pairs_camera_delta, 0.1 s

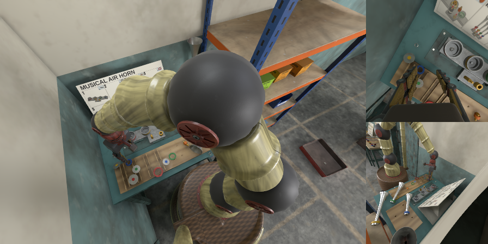R -264 145 719, -6 52 85, 47 -74 49, 55. Camera 778, 0 -51 -86

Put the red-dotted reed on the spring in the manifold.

position x=+6 y=+31 z=-15 rotation rx=+0.0 ry=-9.4 rz=-13.0
